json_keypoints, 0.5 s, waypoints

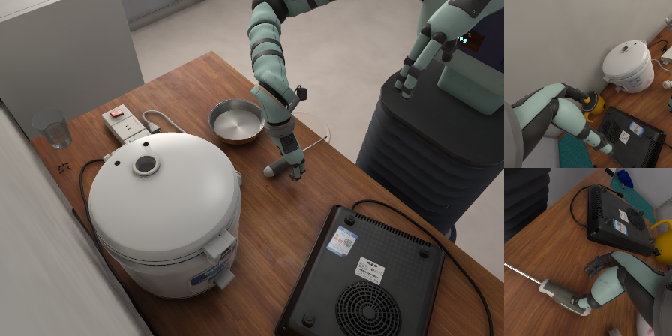R 406 -176 54, -16 -26 -95, 21 93 -29, 45, tips 13 11 105, 20 70 106, 5 69 105. L 404 29 455, 0 0 -100, -100 0 0, 81, tips 13 10 103, 18 -89 104, 3 -90 105. Camera 834 185 778, -39 -45 -80, -76 65 1
{"right": {"points": [425.1, -144.8, 168.2, 399.5, -206.5, 63.2, 413.3, -145.3, 44.4], "thumb": [12.9, 11.4, 104.6], "index": [20.0, 70.0, 105.5], "middle": [5.4, 68.9, 105.1]}, "left": {"points": [404.6, 29.3, 574.6, 354.2, 29.4, 454.6, 454.8, 29.4, 454.5], "thumb": [12.7, 10.3, 103.3], "index": [17.8, -89.0, 104.3], "middle": [3.5, -89.5, 105.3]}}

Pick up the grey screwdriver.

{"right": {"points": [426.0, -151.5, 147.6, 400.8, -212.3, 42.4, 414.0, -153.4, 24.1], "thumb": [13.1, 11.3, 104.4], "index": [19.8, 67.1, 105.3], "middle": [5.4, 67.8, 105.1]}, "left": {"points": [404.8, 29.7, 574.5, 354.2, 29.8, 454.6, 454.8, 29.8, 454.4]}}
